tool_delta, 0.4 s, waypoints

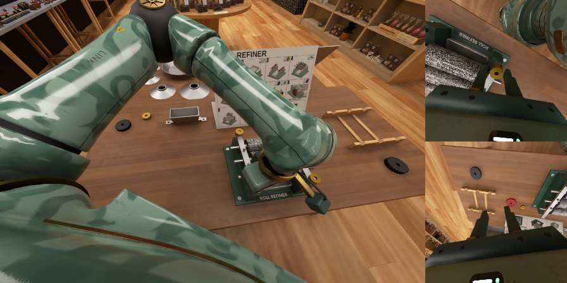R 526 174 179, 13 94 30, -89 25 -39, 35. L 120 373 120, 0 100 1, -93 0 -38, 35. Base. Camera 1321, 0 82 58, 100 0 0

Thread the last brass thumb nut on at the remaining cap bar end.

R451536567485495453500 L500501500500500500500 B500500500
